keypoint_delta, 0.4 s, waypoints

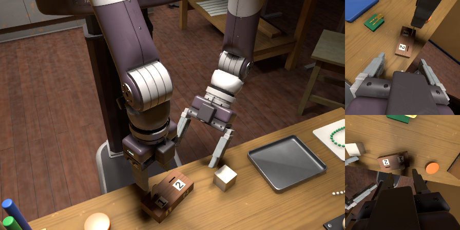R -40 511 367, 0 100 0, -67 0 -74, 52. L 50 550 454, -40 74 -53, -80 -1 59, 94. Camera 637, 0 69 72, 100 0 0

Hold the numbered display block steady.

R501514499500501500500501500 L495529490490491510477490493
